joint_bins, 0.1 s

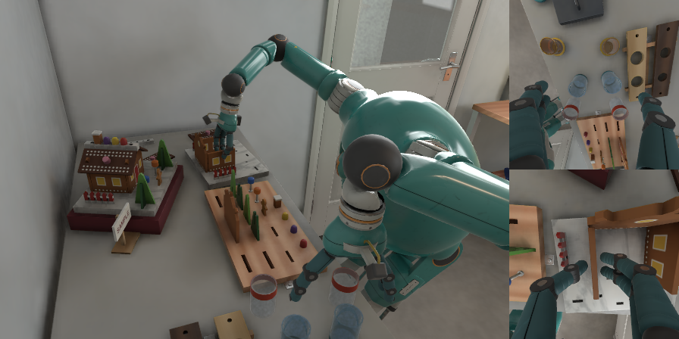R joints 135 83 -104 116 99 -70 131, 504 -239 66, 17 3 -99, 28 -96 2, 18, tips 0 -18 145, 12 17 146, -12 17 146. L joints 142 118 -93 104 -73 109 13, 377 492 194, 1 0 -100, 100 -7 1, 126, tips 0 75 145, 12 -74 147, -12 -74 147. Torso joints 378. Base. Camera 593 865 652, -16 -85 -51, -99 17 3

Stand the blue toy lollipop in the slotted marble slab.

135 126 128 127 134 123 127 50 128 126 128 128 130 128 128 130 128 128 128 128 128 128 128 128 255 128 128 128 128 128 128 128 128 128 127 128 128 128
